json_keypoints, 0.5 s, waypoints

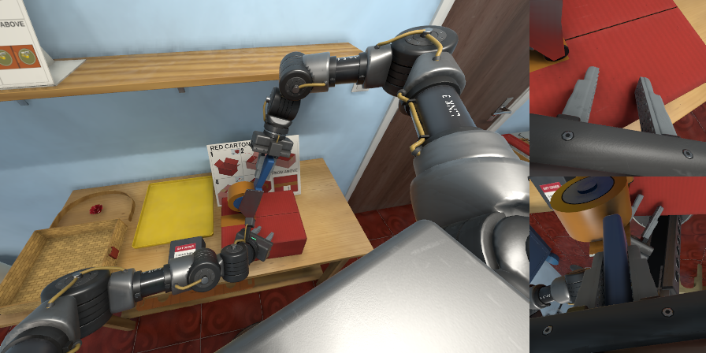R 485 -223 379, -21 41 -89, -32 -89 -33, 22. L 410 -190 160, 44 -65 -61, -83 -56 0, 40. Base. Head -28 48. Camera 118 -36 823, 59 -31 -74, -47 -88 0
{"right": {"points": [510.4, -272.4, 485.1, 491.5, -204.5, 385.7, 478.1, -241.6, 371.7]}, "left": {"points": [356.5, -111.1, 233.2, 384.8, -206.4, 159.8, 434.5, -172.8, 159.7]}, "base": [0.0, 0.0, 0.000], "head": [-0.487, 0.836]}

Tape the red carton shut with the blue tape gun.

{"right": {"points": [462.6, -404.4, 453.1, 447.0, -327.1, 362.1, 440.8, -343.5, 351.5]}, "left": {"points": [356.1, -111.2, 223.9, 384.1, -206.1, 149.6, 433.7, -172.6, 149.7]}, "base": [-0.1, 0.0, 0.000]}
